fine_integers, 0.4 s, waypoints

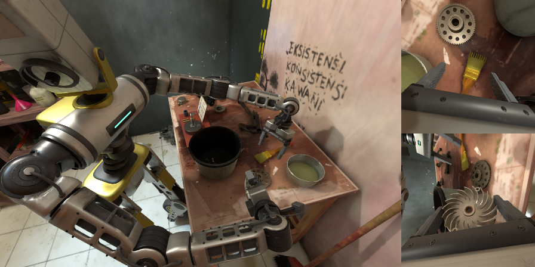R 500 52 898, -26 79 -55, 49 -38 -78, 106. L 538 293 846, -18 -28 -94, -78 62 -4, 94. Base. Camera 479 -292 1474, -30 66 -69, 94 33 -9
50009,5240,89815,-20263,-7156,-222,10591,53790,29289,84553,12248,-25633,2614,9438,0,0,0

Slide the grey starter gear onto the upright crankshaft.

50014,5225,89857,-20254,-7152,-221,9587,52303,22587,82989,14536,-20616,5825,11000,4,-2,-1
